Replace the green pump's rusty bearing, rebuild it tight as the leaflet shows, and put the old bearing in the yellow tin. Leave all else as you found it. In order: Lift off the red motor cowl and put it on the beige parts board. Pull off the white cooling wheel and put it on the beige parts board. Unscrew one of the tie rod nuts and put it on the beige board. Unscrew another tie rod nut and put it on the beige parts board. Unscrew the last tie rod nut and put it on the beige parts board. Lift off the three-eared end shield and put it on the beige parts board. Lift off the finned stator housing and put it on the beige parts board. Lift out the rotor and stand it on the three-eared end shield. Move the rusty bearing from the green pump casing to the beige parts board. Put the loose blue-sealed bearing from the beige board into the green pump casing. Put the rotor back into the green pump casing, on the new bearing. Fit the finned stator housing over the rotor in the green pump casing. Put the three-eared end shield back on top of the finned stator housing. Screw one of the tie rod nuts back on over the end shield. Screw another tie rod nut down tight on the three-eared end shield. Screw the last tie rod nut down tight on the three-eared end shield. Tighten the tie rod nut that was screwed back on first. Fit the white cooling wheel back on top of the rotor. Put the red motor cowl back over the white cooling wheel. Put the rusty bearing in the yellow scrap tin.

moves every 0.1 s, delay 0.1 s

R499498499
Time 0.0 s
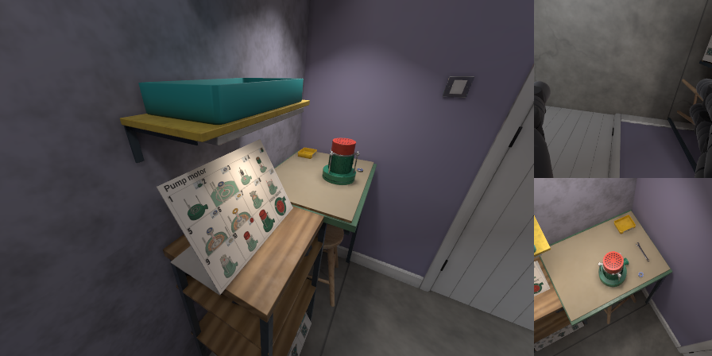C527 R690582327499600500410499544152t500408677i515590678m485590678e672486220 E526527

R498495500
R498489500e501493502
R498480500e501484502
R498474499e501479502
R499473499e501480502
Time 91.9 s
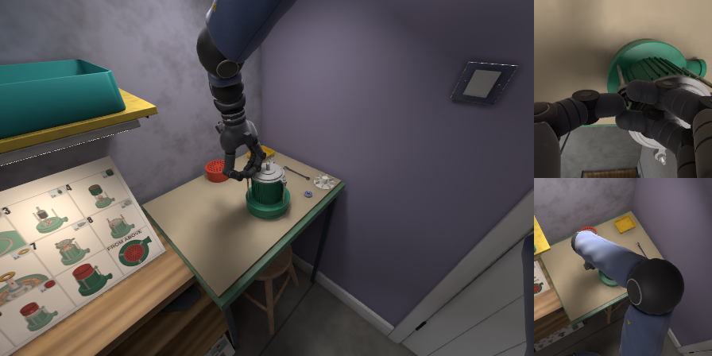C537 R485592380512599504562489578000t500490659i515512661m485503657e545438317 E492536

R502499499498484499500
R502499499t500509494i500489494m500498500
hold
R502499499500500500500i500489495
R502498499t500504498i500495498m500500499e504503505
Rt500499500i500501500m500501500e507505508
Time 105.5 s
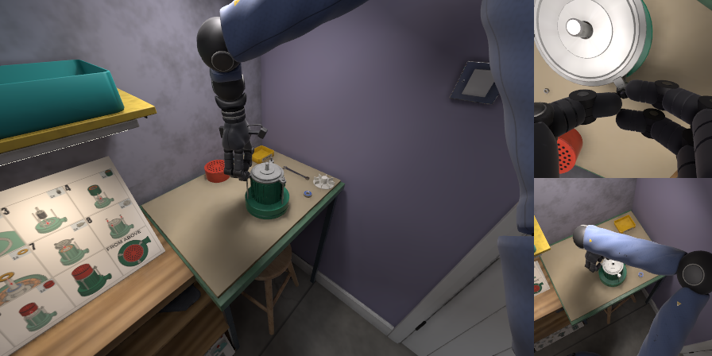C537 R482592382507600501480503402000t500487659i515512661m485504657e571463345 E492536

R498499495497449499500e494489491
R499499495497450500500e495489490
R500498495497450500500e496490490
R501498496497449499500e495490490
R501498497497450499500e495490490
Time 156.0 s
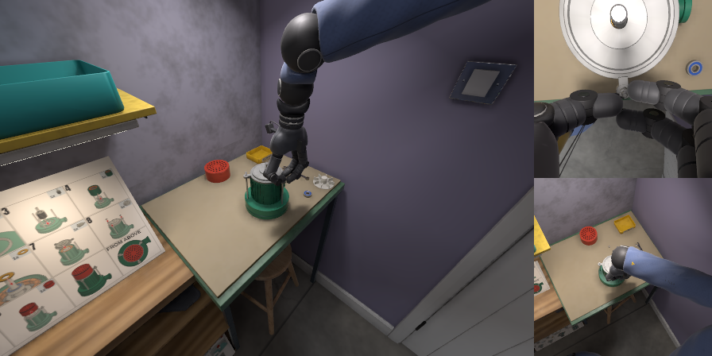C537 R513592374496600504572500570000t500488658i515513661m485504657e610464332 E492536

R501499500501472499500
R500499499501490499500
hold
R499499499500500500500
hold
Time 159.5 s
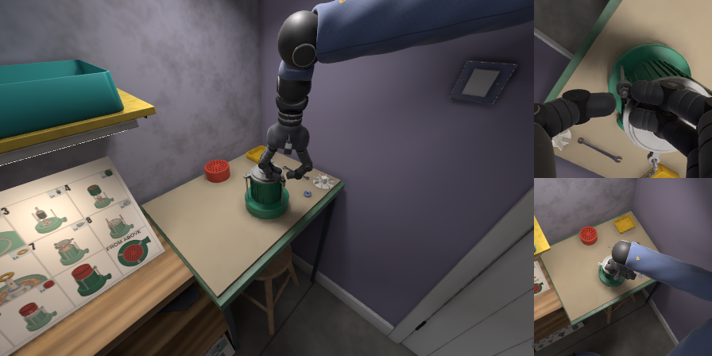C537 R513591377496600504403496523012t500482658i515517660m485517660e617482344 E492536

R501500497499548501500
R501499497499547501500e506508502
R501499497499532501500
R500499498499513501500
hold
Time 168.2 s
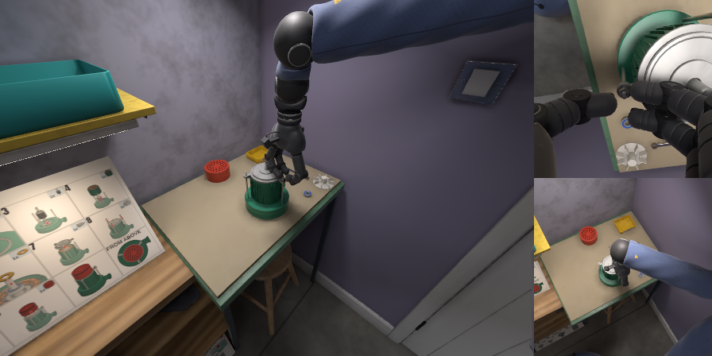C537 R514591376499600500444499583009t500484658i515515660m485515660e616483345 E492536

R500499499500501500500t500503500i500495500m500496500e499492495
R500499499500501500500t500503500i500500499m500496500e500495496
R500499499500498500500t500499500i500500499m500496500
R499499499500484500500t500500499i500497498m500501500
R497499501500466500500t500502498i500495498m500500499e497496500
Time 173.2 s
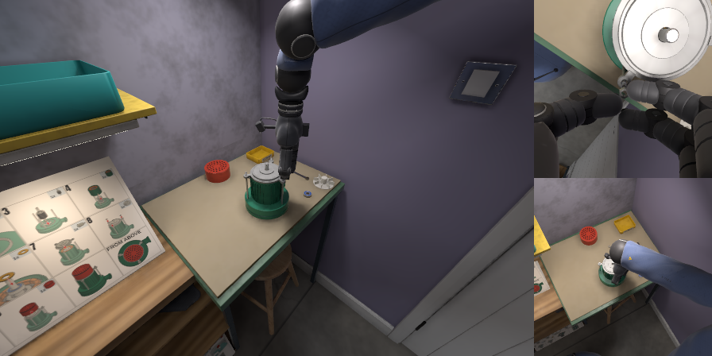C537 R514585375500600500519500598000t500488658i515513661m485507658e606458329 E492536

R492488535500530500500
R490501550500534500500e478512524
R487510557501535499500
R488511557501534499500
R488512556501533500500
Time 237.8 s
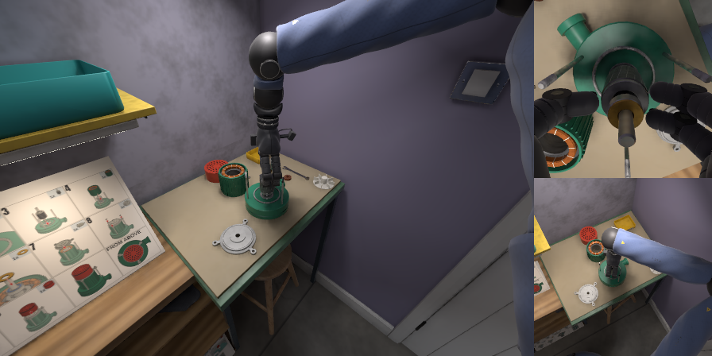C537 R500598387498600498518499402048t500465659i515535661m485535660e599480351 E492536

Ri500499500
R499499499
hold
R499498499t500498503i500504507m500504507
R499492499t500494512i500509516m500508516e498495497
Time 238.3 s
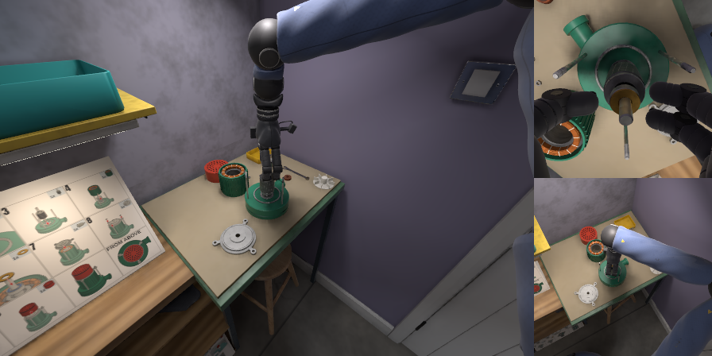C537 R500593387498600498518499402048t500464659i515534661m485535660e599478350 E492536

R499485499t500482517i500520516m500519516
R499477498t500472513i500525510m500525510
R499472499t500469506i500524503m500524503
R496471501501500499500i500519500m500519500
R492474504m500511500
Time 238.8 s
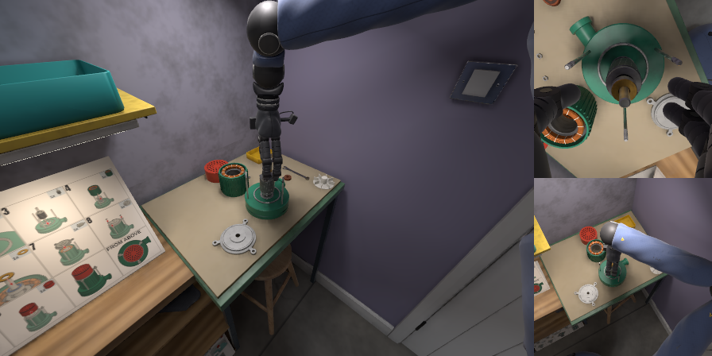C537 R500585387498600498518499402103t500436677i515562678m485562678e599473346 E492536

R484482509
R479492512
R476500514e473500509
R476504515e473501510
R477507514
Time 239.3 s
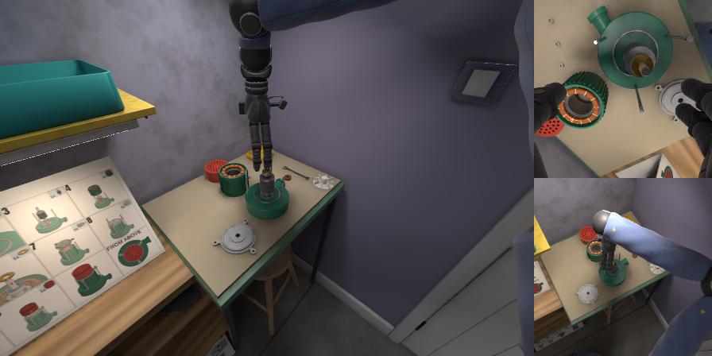C537 R492578393499600499518499402124t500426676i515573678m485573678e589470347 E492536

R477510513501500500500
R477511513
R477510513
R478511512501500500500
R479512512
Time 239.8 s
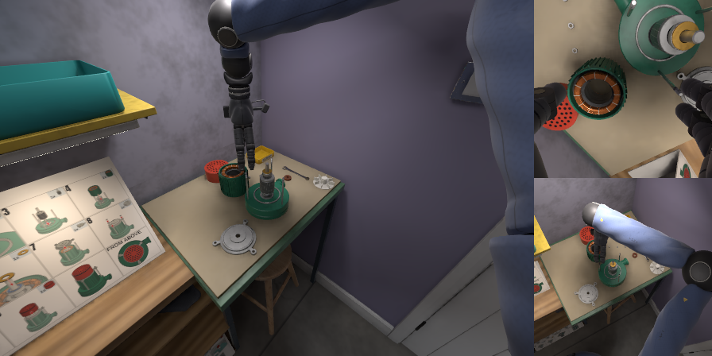C537 R480583401500600499518499402124t500426676i515573678m485573678e576473353 E492536

R479513513
R480515512501500500500
R484517508
R489518504e488511508
R495515502501500500500
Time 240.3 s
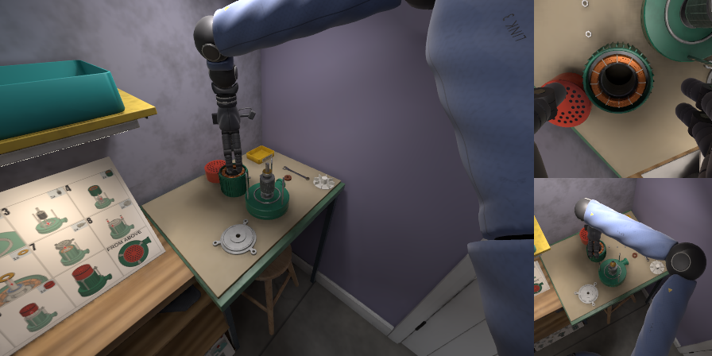C537 R470592408500600499518499402124t500426676i515573678m485573678e564479358 E492536

R499509500
R500504498
R499501498
hold
R499499499
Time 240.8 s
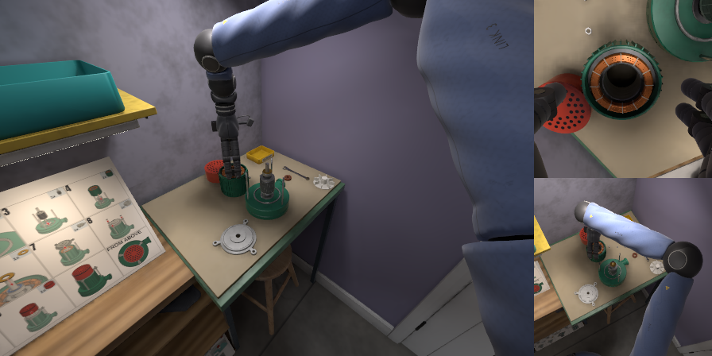C537 R469597408500600500518500402124t500426676i515573678m485573678e563481359 E492536

R499499499t500504500i500496500m500496500
R500504499t500508501i500496501m500497501
R500510499t500503500i500497500m500497500
R499515499t500504501i500497501m500497501
R499518499t500510501i500492501m500492501
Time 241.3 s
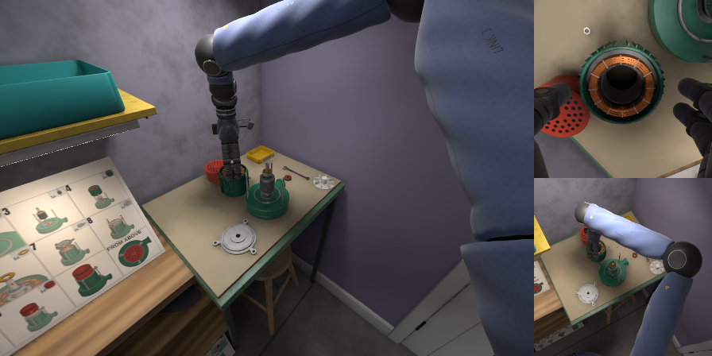C537 R469600408500600500518500402116t500431677i515569678m485570678e563483360 E492536

R499519499t500517501i500487501m500487501
R499518499t500496499i500502499m500502499
R500514498t500493499m500506499
R500509498t500493499i500507499m500507499
R500503498i500503500m500503500
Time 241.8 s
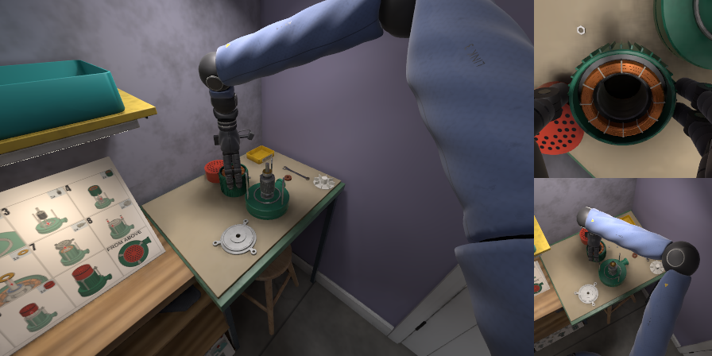C537 R469609409500600500519500402114t500430677i515567678m485567678e563488364 E492536

Rt500500499
R499499499t500501500
Ri500499500m500499500
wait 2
R499498499501499500500t500509500i500492500m500493500
R499498499501498500500t500512500i500488500m500489500
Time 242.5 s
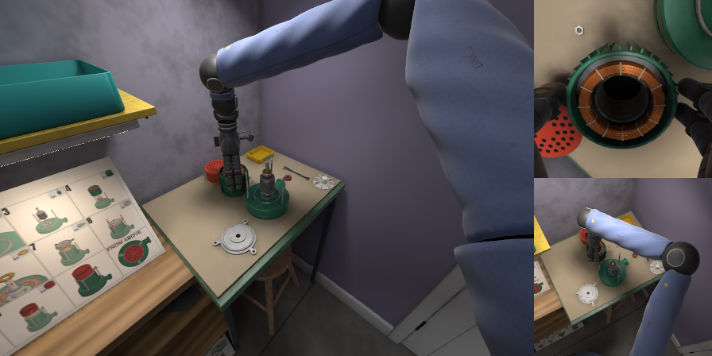C537 R469610408500600500518500402116t500430676i515569678m485569678e563489364 E492536

R500498499500499500500i500488500m500489500
R500499498500501500500t500496500i500501500m500489500
R499499498500500500500t500503501i500496500m500497500
R499499499500499500500t500517501i500487500m500489500
R499499500500500500500t500531499i500477499m500481499
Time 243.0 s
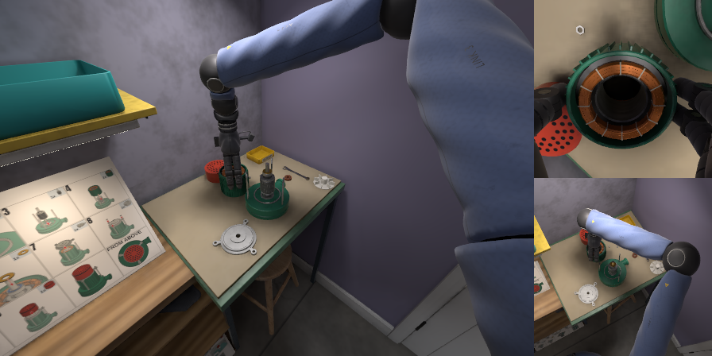C537 R469610408500600500520500402106t500432676i515562678m485560678e563489364 E492536

R499499499500502500500t500532498i500476499m500478499
R500499499500500500500t500534497i500472498m500474498
R500498499
R500497499
R499495499500502500500
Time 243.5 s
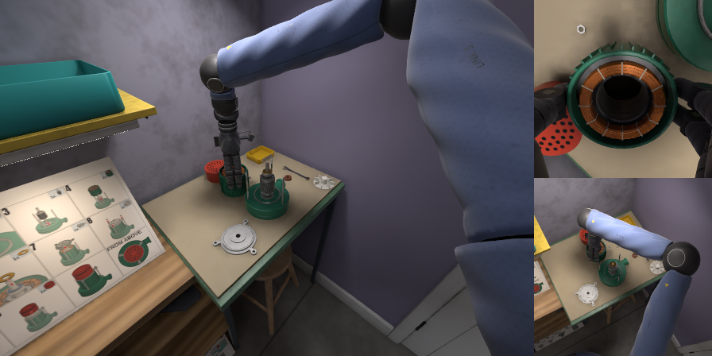C537 R469610409500600500520500402102t500436677i515560678m485560678e563489364 E492536

R499491498e497496498
R499487499
R499479499
R499470499
R499455498
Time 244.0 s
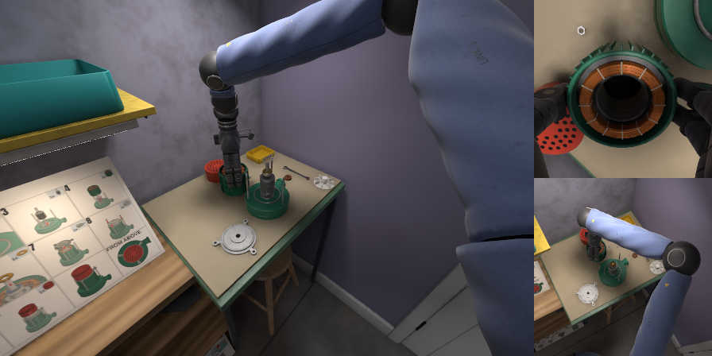C537 R469608408500600500518500402102t500435677i515560678m485560678e563487362 E492536

R499447498
R500441498e496474484
R504439496500500499500e498472481
R514440489e510472479
R526447481e524474478
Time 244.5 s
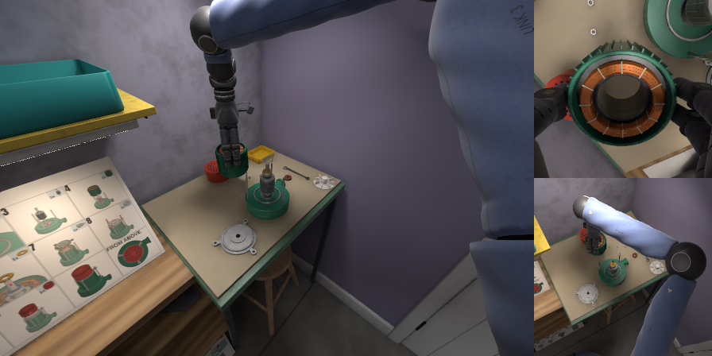C537 R470583407500600500518500402102t500435677i515560678m485559678e565474354 E492536

R537457473e536478478
R542466469e542483478
R544474467e545488478
R543479468e543490478
R534487474e531488479
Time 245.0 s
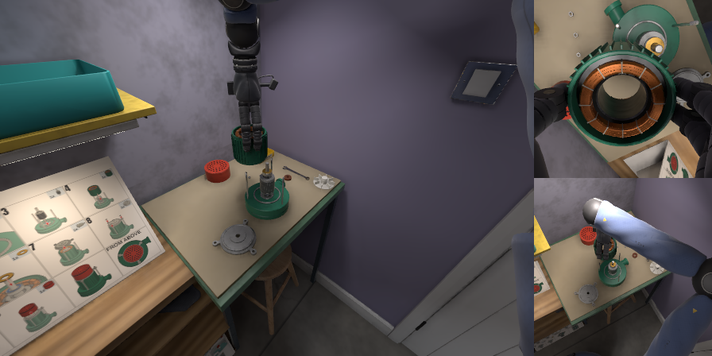C537 R489565394500600501518501402102t500435677i515560678m485559678e586463342 E492536

R522496482e517487481
R509508491e506496493
R502516497e501506505
R499517500e500509509
R499514499e501509508
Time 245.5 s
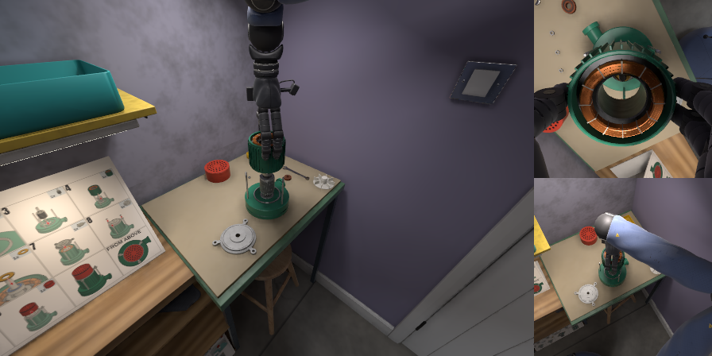C537 R500568387500600500518500402102t500435677i515560678m485559678e596461337 E492536

R500508497e501507506
R500503497e501505505
R499498498e500503503
Re499501501
Re499500500
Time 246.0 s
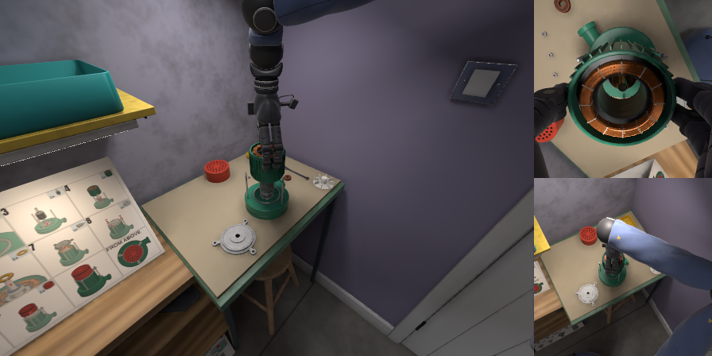C537 R500576386500600500518500402102t500435677i515560678m485559678e596464339 E492536

Re500500500
Re500500500
Re500500500
Re499500500
Re499500500
R499495498e499500501
R499497498e500501502
R499500498e500503503
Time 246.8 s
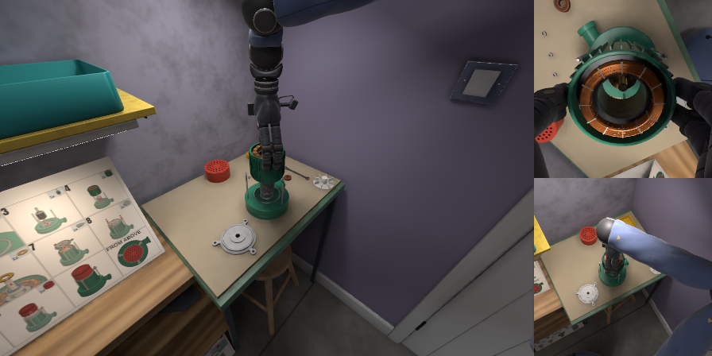C537 R500576386500600500518500402102t500435677i515560678m485559678e596465339 E492536

R499503498e500505504
R499506498e500506505
R499507498e499506505
R499508498e499507506
R499510499e500508507
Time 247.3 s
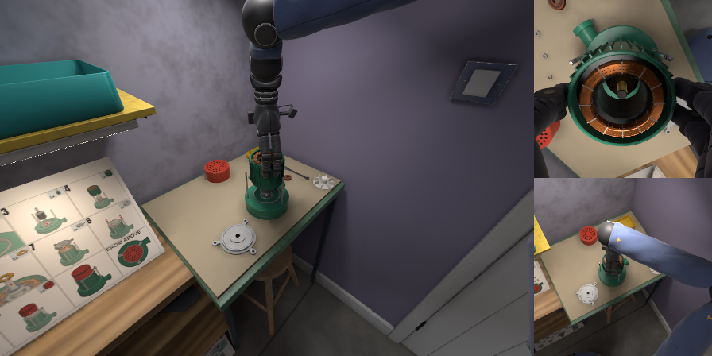C537 R500583386500600500518500402102t500435677i515560678m485559678e596467342 E492536

R499511499e500509507
R499511498e500509507
R499509498e500508507
R499507498e499507506
R499504499e499505504
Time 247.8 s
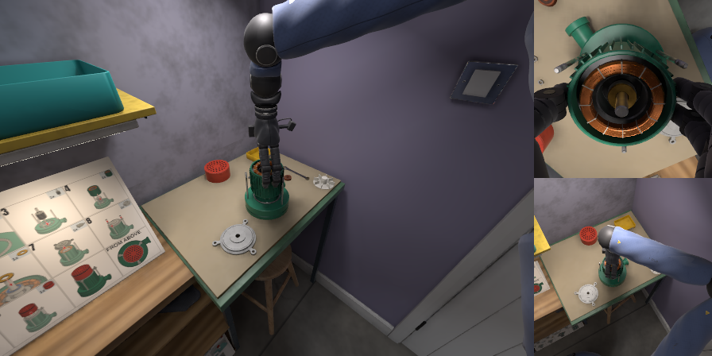C537 R500592386500600500518500402102t500435677i515560678m485559678e596472346 E492536

R499502499e499504503
R499498499e500503502
Re500502501
R499493498e500500500
Re500500500
Re500500500
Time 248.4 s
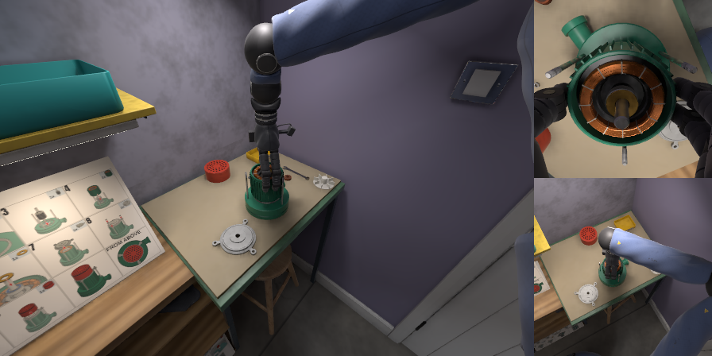C537 R500595386500600500518500402102t500435677i515560678m485559678e596474347 E492536

Re500500500
Re500500499
Re500500499
Re500500500
R499494499e500500501
R499496499e500501501
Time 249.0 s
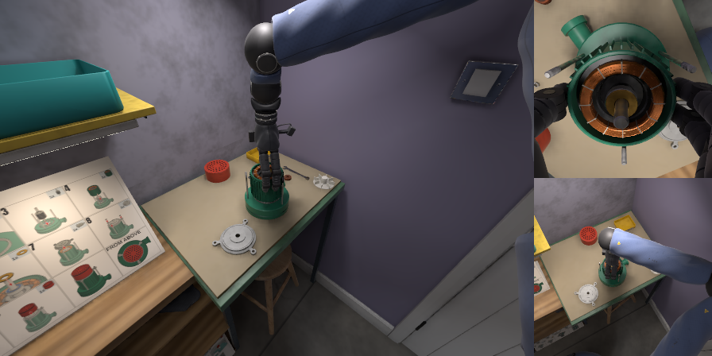C537 R500595386500600500518500402102t500435677i515560678m485559678e596474347 E492536

R499497499e500502501
R499497499e500502501
R499498498e500502501
R499498498e499503502
R499499499e500503502
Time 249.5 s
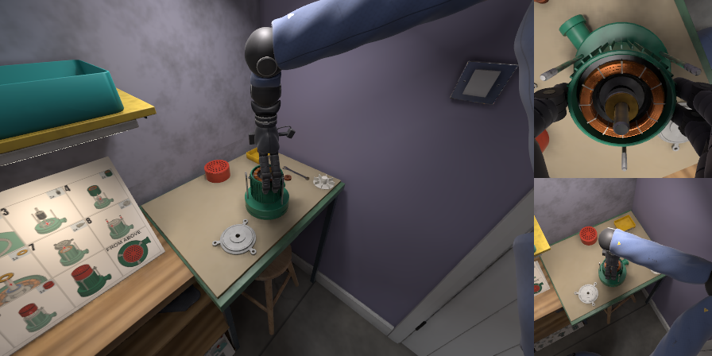C537 R500597386500600500518500402102t500435677i515560678m485559678e596475348 E492536

R499498499e500502502
R499500499e500503502
R499501499e500504502
R499493499500500500500e501502501
R499493498501500500500e502502501
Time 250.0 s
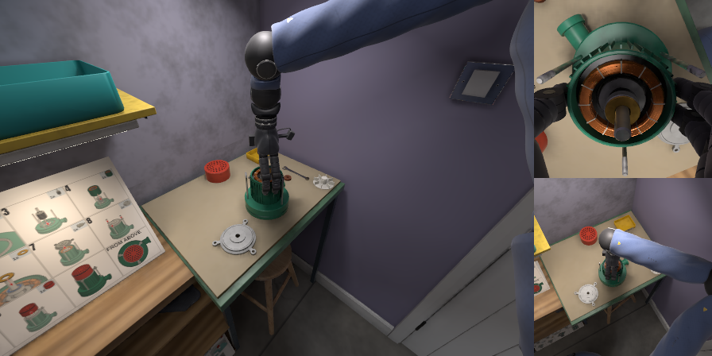C537 R500598386500600499518499402102t500435677i515560678m485559678e595476349 E492536

Re502501500
Re501500499
Re501500500
Re501500500
Re500500500
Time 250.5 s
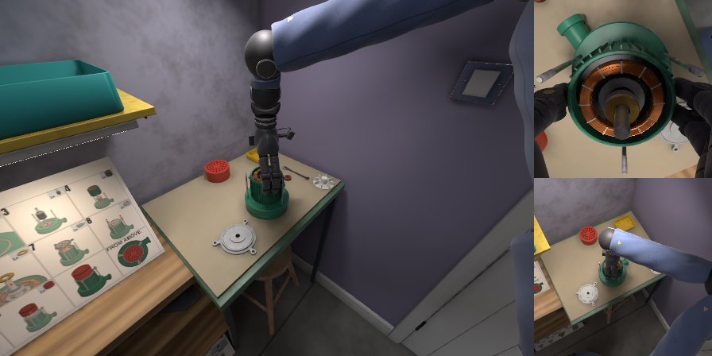C537 R500598386500600499518499402102t500435677i515560678m485559678e596476349 E492536

Re500500500
R499493499
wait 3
Rt500532498i500474498
R499499499501499500500t500516500i500488500m500488500
R499499499501498500500t500499500i500501500m500501500
R500499498501499500500t500499500i500502500m500502500
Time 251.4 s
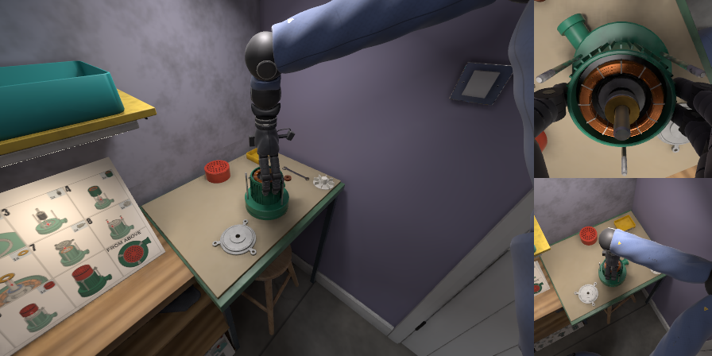C537 R500599386500600499519499402103t500434677i515560678m485559678e596477350 E492536

R500499498501501500500t500498500i500503500m500503500
R500497499501502500500t500497500i500503500m500504500
R500495499t500494500i500508500m500508500
R499491498t500495500
R499486498t500498500
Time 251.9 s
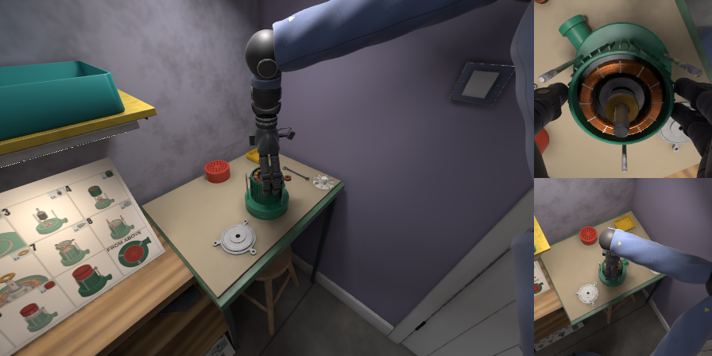C537 R500597386500600500518500402116t500428677i515566678m485566678e596476349 E492536

R499481499t500501500
R499479499t500502500
R499485499
hold
hold
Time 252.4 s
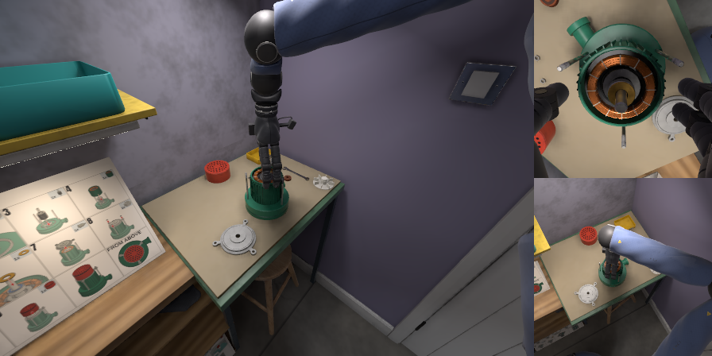C537 R500590386500600500518500402118t500429677i515569678m485569678e597473347 E492536

R499499499
R499496499t500504500i500496500m500496500
R499484498t500512500i500488500m500488500e500492494
R499470498500499500500i500488500e500486488
R499454499t500509500i500488500m500488500e500480483
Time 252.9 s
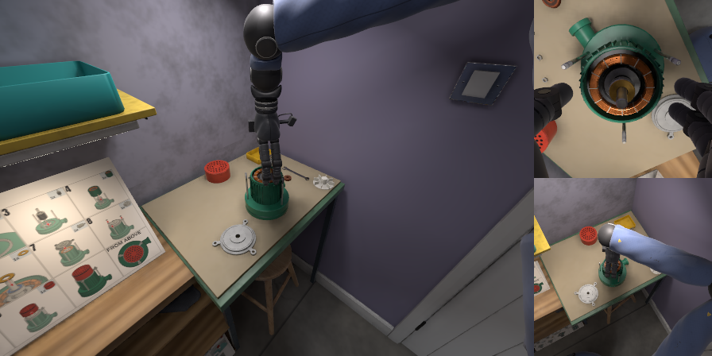C537 R500586386500600500518500402103t500436677i515562678m485562678e597471345 E492536

R499445499500499500500t500505500i500488500m500488500e498477480
R497440497t500504500i500488498m500488498e495474478
R494444491500499499500t500505500i500488493m500488492e492473476
R485460475t500508500i500488487m500488486e486469472
R475478459500499500500t500509499i500489485m500490485e486475478
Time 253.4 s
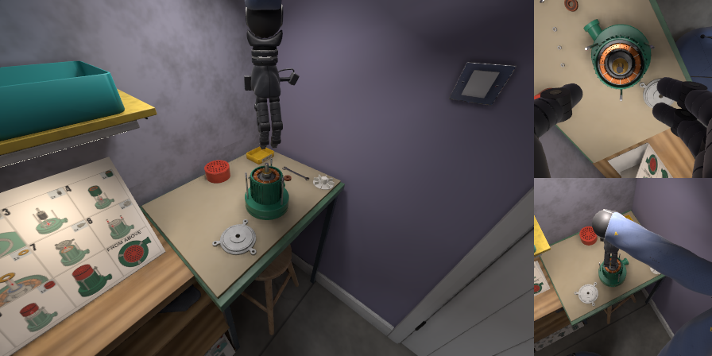C537 R498558384500600501520501402075t500445677i515543674m485543673e596458333 E492536

R470490450500498500500t500512492i500496493m500496493e489486489
R469496448t500512486i500498494m500498495e490494496
R469500447499499500500t500511485i500501500m500501500e488496500
R471504449t500509497i500495497m500495497e489504509
R478522462499499500500t500497503i500499499m500499499e492515521
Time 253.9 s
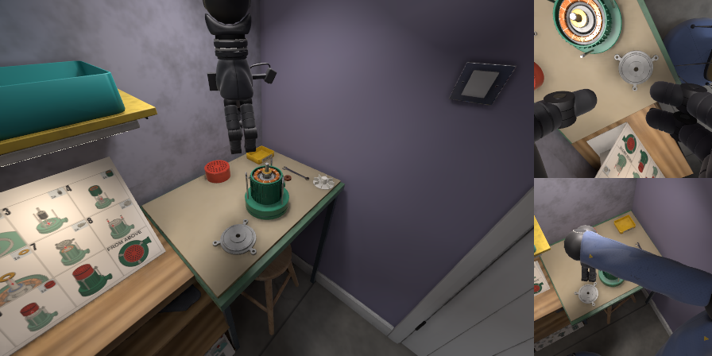C537 R483554358500600501522501403050t500463662i515536662m485535661e589449326 E492536

R487543477498498501500t500499499e493524529
R494555489498498501500t500502496i500498499m500498499e495527531
R498558496t500502494i500501500m500501500e495529531
R499559498i500501500e493530531
R499558498500499501500t500499498e492531530
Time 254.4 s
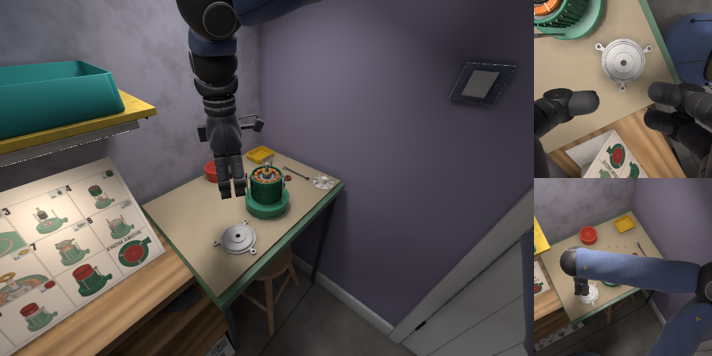C537 R478579349501600500524500403046t500465660i515533660m485533660e583459339 E492536

R499558497e490532530
R500558498501499500500e489533529
R500555498500499500500e489532526
R499549498500499501500e490531523
R500536499501499501500
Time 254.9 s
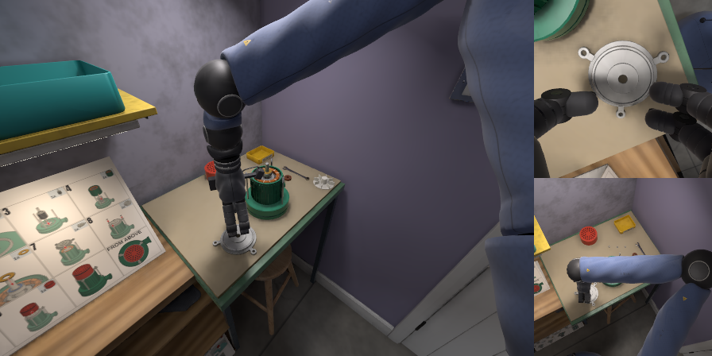C537 R478610349501600499526499403048t500464659i515534660m485534660e576475354 E492536

R500524498
R499511498
hold
hold
R500499499
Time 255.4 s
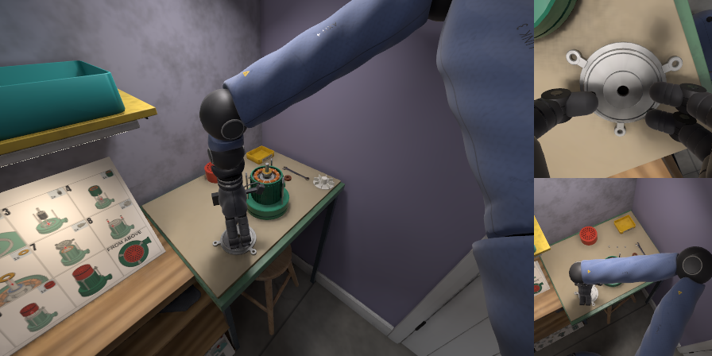C537 R478620349500600500527500404048t500464659i515534660m485534660e573482359 E492536

hold
hold
R499502499
R500506500
R500510500
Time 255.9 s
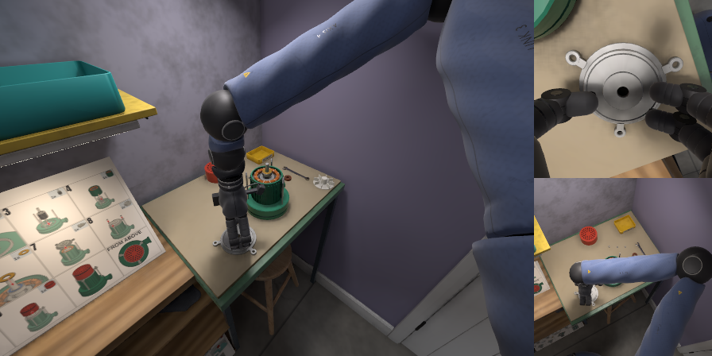C537 R478621349500600500527500404048t500464659i515534660m485534660e573482360 E492536

R500511499
R499509499
R499506499
hold
hold
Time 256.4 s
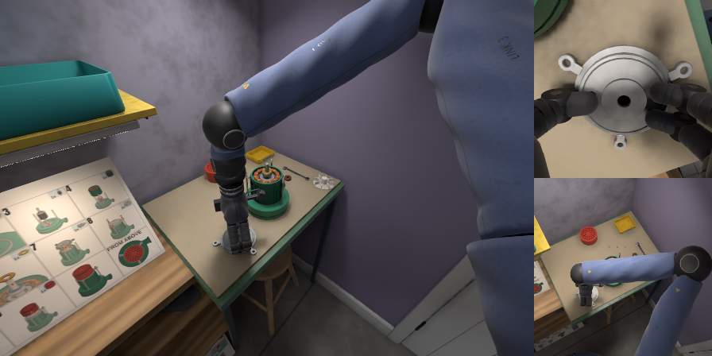C537 R478626349500600500527500404047t500464659i515534660m485534660e572486362 E492536

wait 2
R499500499500498500500t500504500i500496500m500496500
R499500499500497500500t500511500i500488500m500488500
R500500499500499500500t500511500e500499499
R500499499500502500500t500501500i500501500m500501500
R500500499500501500500t500503497i500500498m500500498
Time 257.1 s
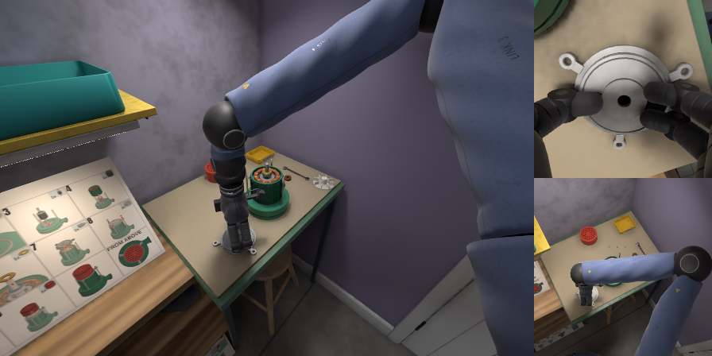C537 R478625349500600500529500404037t500469660i515528661m485528661e572486362 E492536

R500501499500499500500m500499498
Rt500505498i500497499m500497499
R499499498500501499500m500496499
Rt500505499
R499499499500499500500t500506499i500496499m500495499
